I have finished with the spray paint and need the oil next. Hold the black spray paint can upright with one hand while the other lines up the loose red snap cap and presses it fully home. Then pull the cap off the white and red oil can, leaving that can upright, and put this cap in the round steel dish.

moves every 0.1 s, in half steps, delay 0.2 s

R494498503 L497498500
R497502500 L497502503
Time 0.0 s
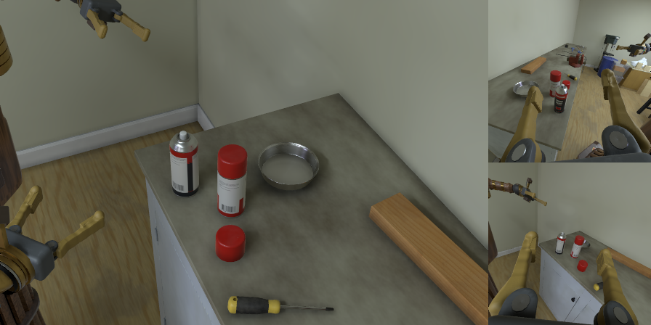C544 R441684409540507592592503460100e354645329 L445689540561507421430459442100e332686581

R497510500e530514509 L497512503e536506520
R497524500e530528509 L497526503e536520520
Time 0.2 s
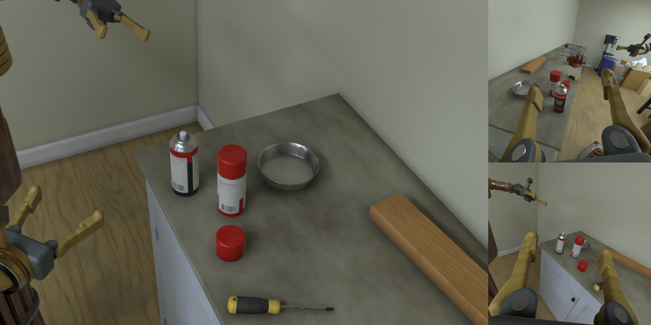C544 R441684409540507592592503460100e354645329 L445689540561507421430459442100e332686581

R496540502e530544509 L497540503e534536519
R496554502e533556509 L496552502e534546519
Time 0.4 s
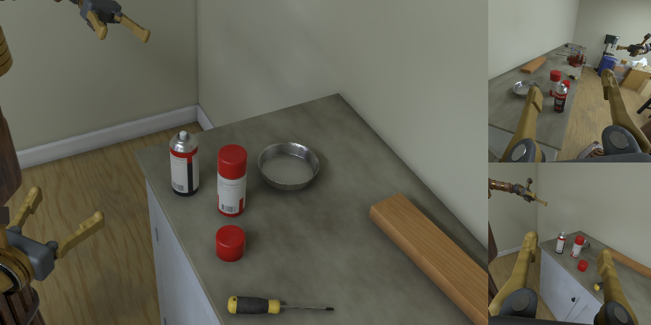C544 R441685409540507592592503460100e354646329 L445690540561507421430459442100e332687581

R496564502e534562508 L496562502e534552519
R497562500e533562509 L496562502e534550519
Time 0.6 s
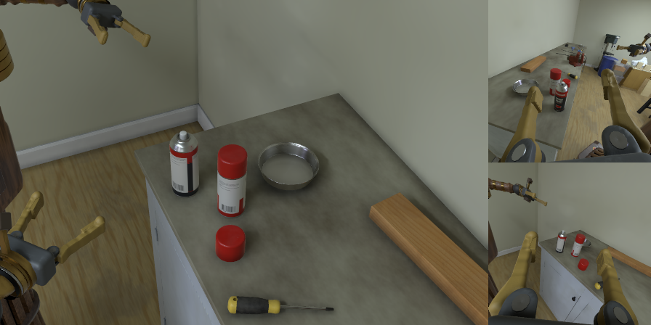C544 R441688409540507592592504460100e354649329 L445693540561507421430459442100e332690581

R497560500e531562508 L497562503e534550519
R497552500e530558509 L497556503e534548519
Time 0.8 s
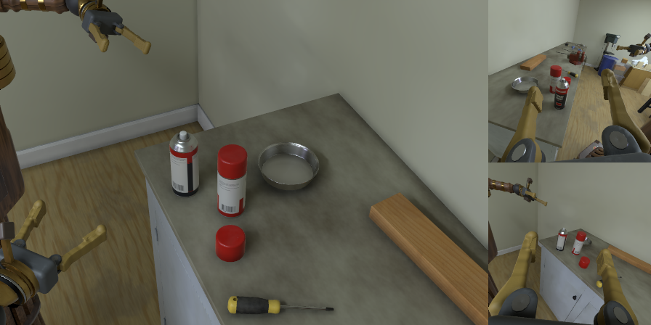C544 R441694409540507592592504460100e355653329 L445699540561507421430459442100e332694581

R496550502e529554511 L497550503e534546519
R497550500e529554511 L497550503e534548519
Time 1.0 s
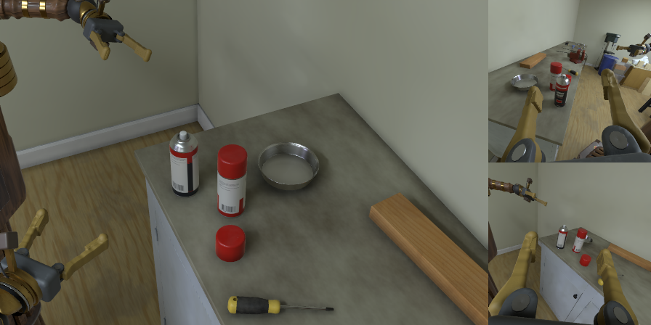C544 R441698409540507592592504460100e355658329 L445704540561507421430459442100e332699581

R496552502e529556511 L496552502e534548519
R497554500e527558509 L496554502e533550518
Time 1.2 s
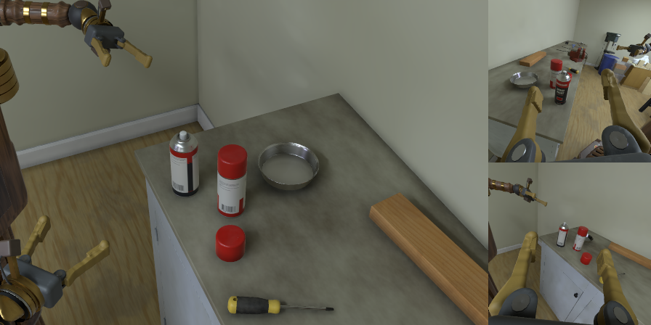C544 R441703409540507592592504460100e355663328 L445708540561507421430459442100e332703581

R496556502e528560508 L496556502e533552518
R496552502e527556509 L497552503e533548518
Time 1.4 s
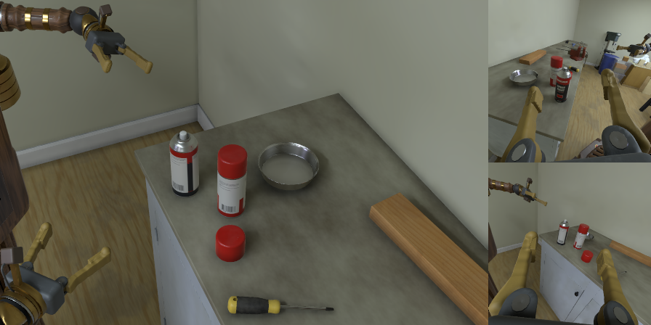C544 R441707409540507591592504460100e355667329 L445712540561507421430459442100e332708581

R496552502e527556509 L497552503e533548518
R497552500e527558509 L497554503e533548518
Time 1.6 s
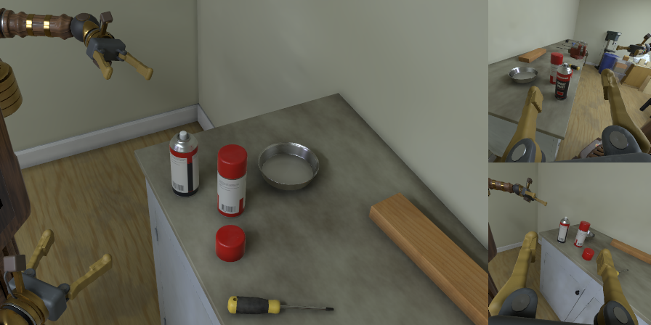C544 R441712409540507591592504460100e355672329 L445717540561507421430459442100e332712581

R497554500e527560509 L497556503e533550518
R497552500e527560509 L497554503e533550518
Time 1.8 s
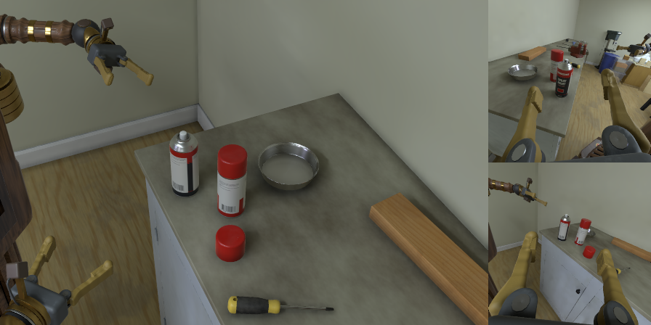C544 R441716409540507591592504460100e355676329 L445721540561507421430459442100e332717581

R496546502e524554509 L497546503e533548518
R496532502e523542511 L496534502e533536518
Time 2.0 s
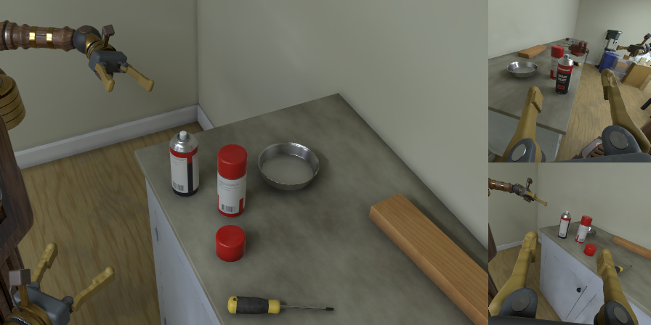C544 R441720409540507591592504460100e355681329 L445726540561507421430459442100e332721581

R496518502
hold
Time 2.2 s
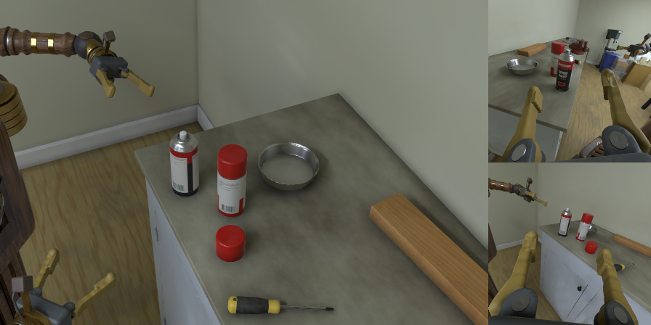C544 R441724409540507591592504460100e355685329 L445730540561507421430459442100e332726581

hold
hold
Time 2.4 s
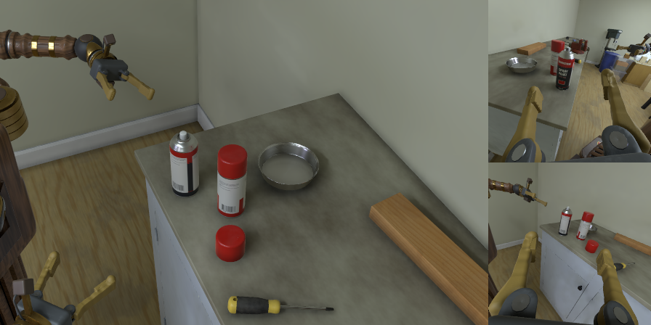C544 R441726409540507591592504460100e355688329 L445731540561507421430459442100e332728581

R503504506497502500500 L503502500501502499500
R512508511496502502500 L510504496503506497500
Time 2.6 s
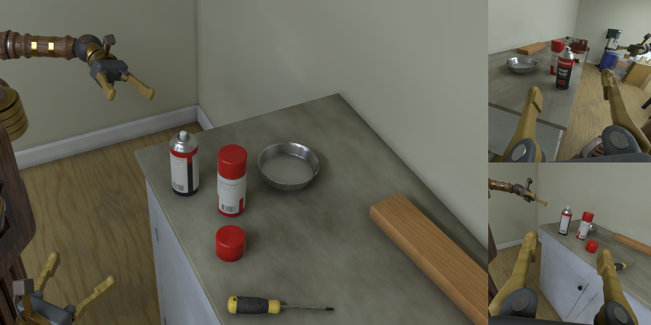C544 R441726409540507591592504460100e354688329 L445731540561507421430459442100e332729581

R530518523492504503500 L522510488506510497500
R549528536486508506500 L535516481508516494500
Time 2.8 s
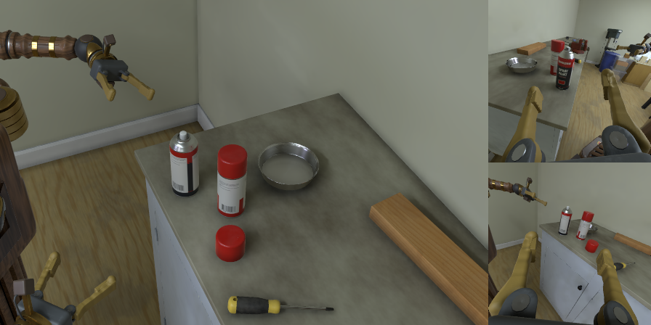C544 R441726410540508591591503460100e355688329 L445731540561507421429459442100e332729581

R568536548482510508500 L549522472511520491500
R582542559478514509500 L559526467514524488500
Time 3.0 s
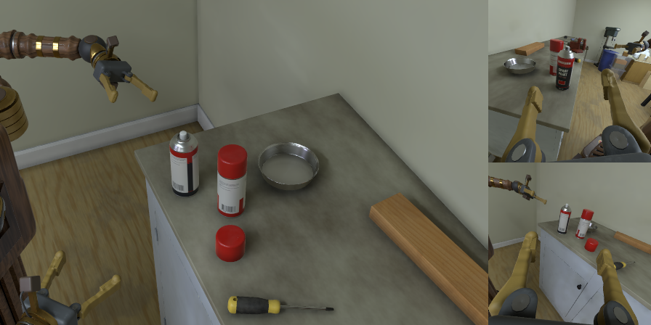C544 R444728411541510591591503459100e357687330 L447732538558508419427461444100e335729583

R589548566478516509500 L560528463515526487500
R592550568478518509500 L560530460517528485500
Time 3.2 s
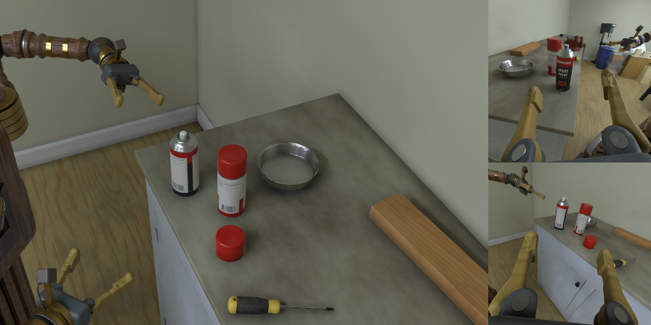C544 R449731415543516589590503456100e362686333 L451734536553509416423464447100e341729585

R592550568479520510500 L554530458517528485500
R592550571480522509500 L550530459517526483500
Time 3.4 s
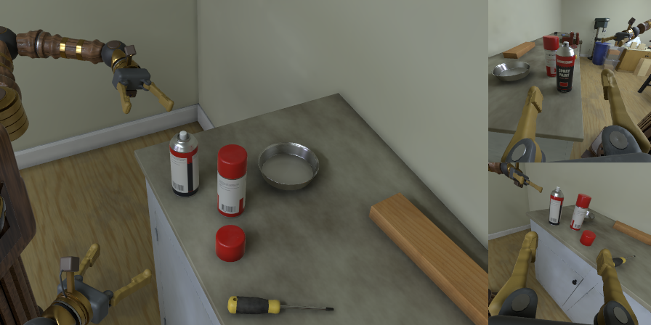C544 R457735421546523586588502452100e370685337 L457736533547511413418469452100e349729588

R591552573483526509500 L547532459517526483500
R588554573486528509500 L541530459516526480500
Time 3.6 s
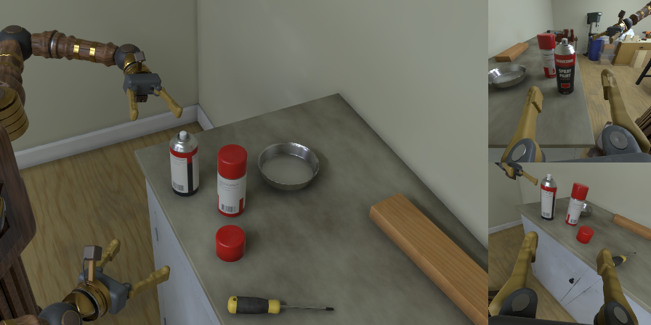C544 R465739426549529582585502448100e377686343 L461739530541513410413475457100e358729590

R587556571489528509500 L539530459516526480500
R584556572490530507500 L536528462515526478500
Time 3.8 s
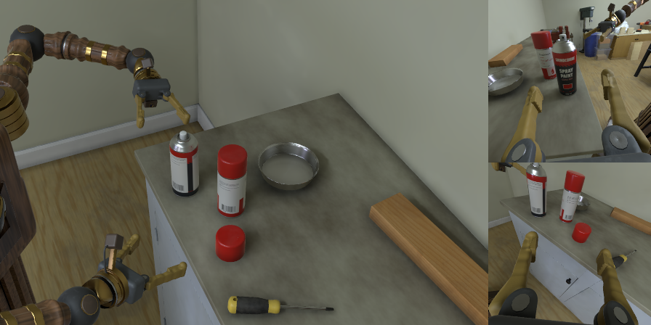C544 R473743432554534577582501442100e384688348 L465742526534515407409482463100e366729591

R575552566492528506500 L532526467512524481500
R564544555493528504500 L526522472511520483500
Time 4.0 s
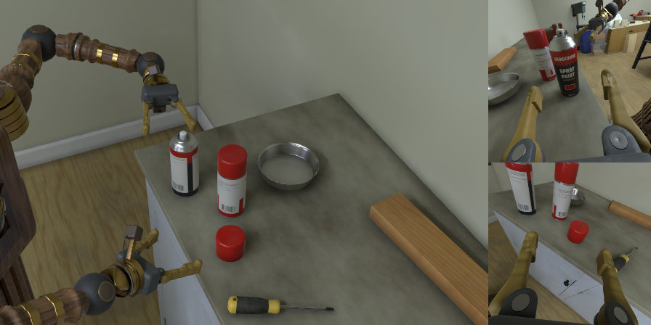C544 R480747437558538572577501436100e391694352 L469744523528518406406488469100e374729591

R545534540496522502500 L518516478508514488500
R528524529497516500500 L510510487505510491500
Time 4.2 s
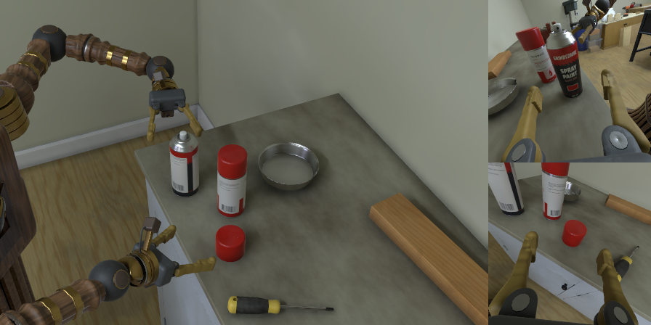C544 R487751442563541566572501431100e397703355 L472746520523520405403495476100e381728591

R512514517 L504504493
hold
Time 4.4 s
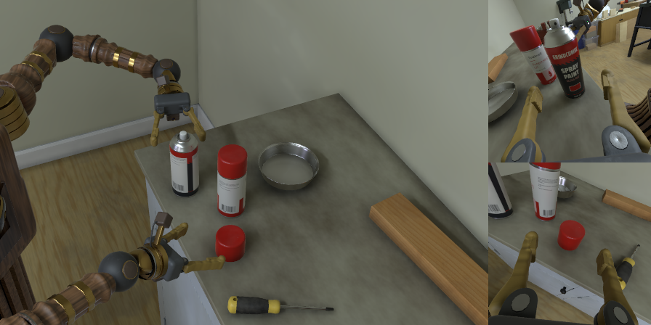C544 R492753446567542562568500426100e401711358 L473748518520521404402499480100e385728590

hold
hold
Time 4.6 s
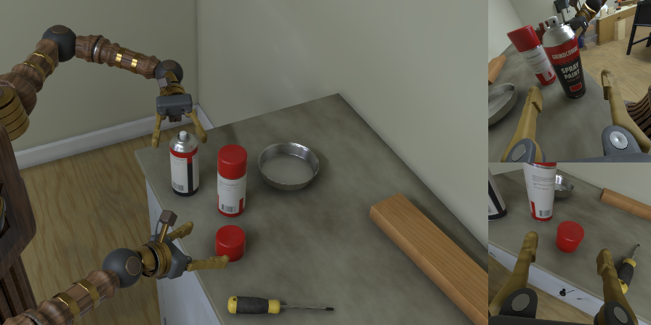C544 R493754447568542560566500425100e402714360 L474748518518522404402500481100e387727590

hold
hold
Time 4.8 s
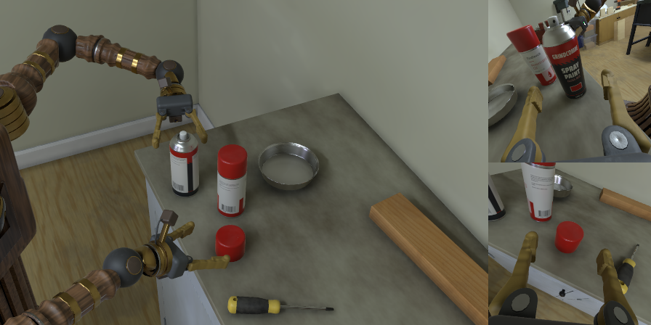C544 R494754447569542560566500425100e402715361 L474748518518522404402500481100e388727590

hold
R487504505 L493496502
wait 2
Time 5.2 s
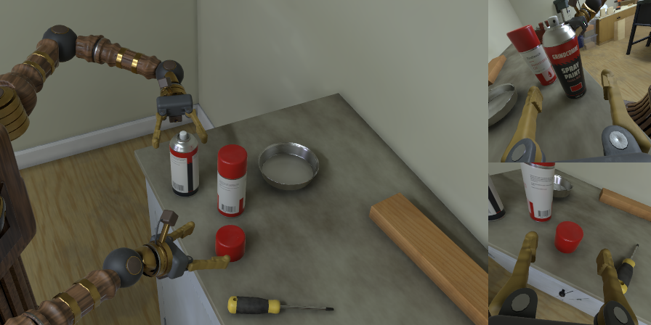C544 R494754446569542559566500424100e402715360 L474748518518522404402500481100e388727590

hold
hold
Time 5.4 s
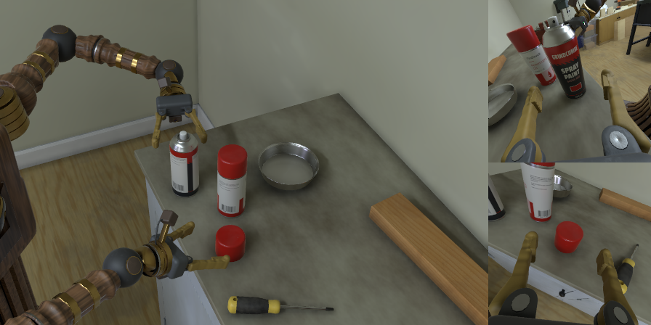C544 R494754446569542559566500424100e402715360 L474748518518522404402500481100e387727590

R493510510 L498498493
R499518516 L500500483
R509532525 L503502465
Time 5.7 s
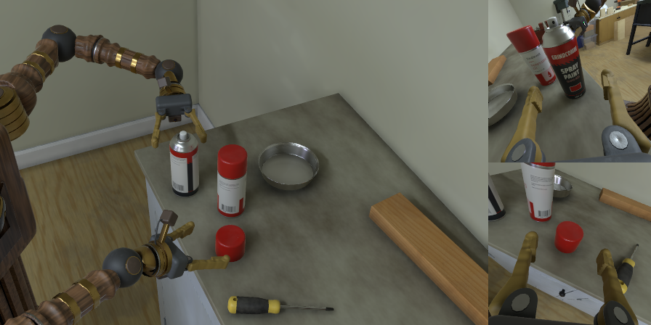C544 R494754446569542559566500424100e402715360 L474748518518522404402500481100e387727590

R521542533 L509506447
R529550545500502503500 L511510433
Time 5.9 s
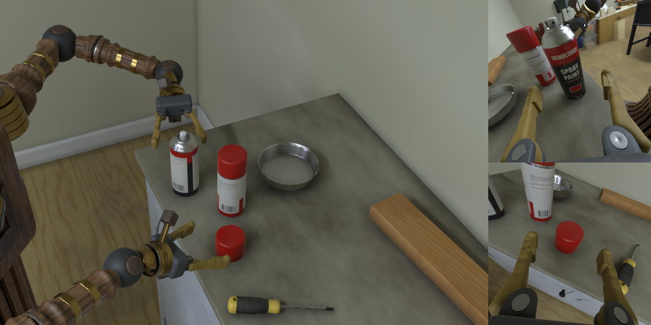C544 R494755447569542559566500425100e403715361 L474748517518522404402500481100e388727590

R535550550 L511512425
R531544549 L511512430
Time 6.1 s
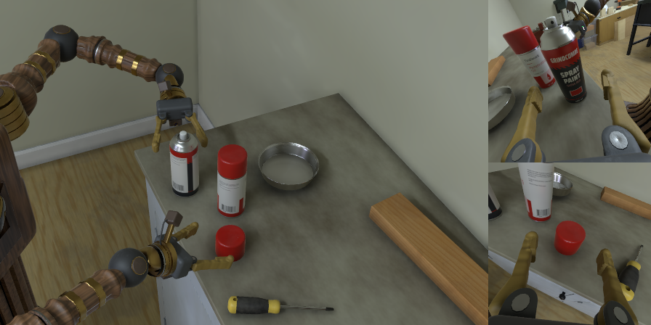C544 R496758449568542559566500425100e404717364 L475749513518522404402500481100e389727590

R522534543500500500500 L507510440
R511524529 L503508459
